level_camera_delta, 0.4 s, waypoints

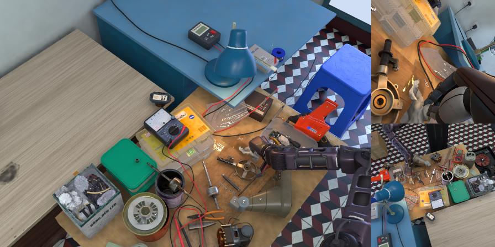R 306 1180 654, 15 96 23, -54 -11 83, 0, tips 11 38 102, 17 45 106, 3 46 104, -10 40 102, -24 42 92. Camera 1244, 3 84 55, 100 -4 0

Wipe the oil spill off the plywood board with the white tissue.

R484491502496508505501t503509496i500492497m500498499r500500500l500500500
